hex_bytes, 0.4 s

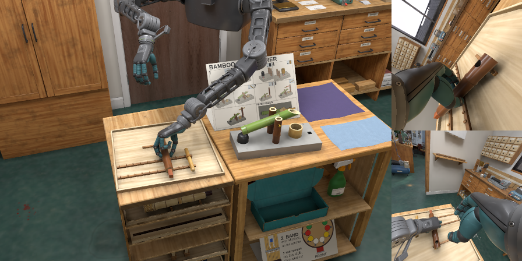R -186 748 1391, 24 95 -21, -46 -8 -88, 48, tips 15 15 124, 21 78 126, 4 78 125, -13 79 121. L -138 1022 1258, -10 91 -41, 95 21 22, 28, tips 15 -26 125, 24 -68 126, 6 -69 125, -10 -40 66. Base. Camera 1786, -1 58 81, 100 2 0

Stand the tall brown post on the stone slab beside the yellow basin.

80080080080080080081380080080080080080080080080080080080079E7CF71180980581AE198097877D27FC83F7E87F483E7E58007FF7DC800800800
